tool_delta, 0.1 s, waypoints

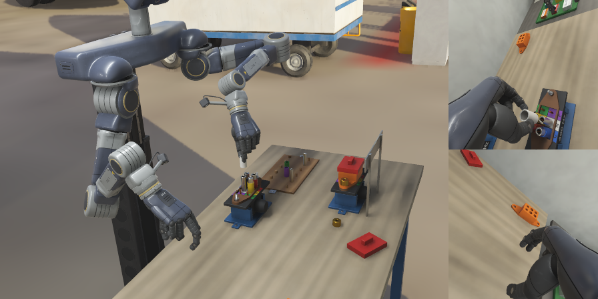R -157 662 979, 0 100 0, 88 0 -47, 69, tips 15 5 125, 24 88 126, 6 89 126, -10 40 66, -21 39 60. L 15 617 1345, 0 100 0, -29 0 96, 8, tips 16 -30 124, 16 -60 125, 7 -45 63, -10 -43 56, -22 -42 51. Base. Camera 1668, -3 40 92, 100 7 0

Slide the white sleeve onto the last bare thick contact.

R501500499500501500502t500500500i500500500m500500500r500500500l500500500 L503499526500500500492t501489497i501509497r500500500l500500500 B500500500
